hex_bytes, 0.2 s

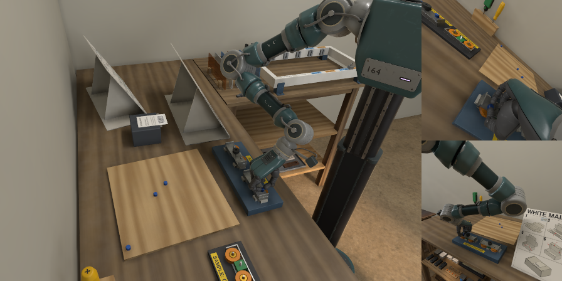R 192 710 684, 1 100 0, -94 1 -35, 2, tips 18 34 107, 19 57 108, 7 45 63, -10 43 56, -22 42 51. Base. Camera 754, 3 60 80, 100 -4 0

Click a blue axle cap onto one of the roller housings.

800800800800800800FFF7FF7D88187F48328268007FD7FB8017FC7F57FF7FD7F4800800800
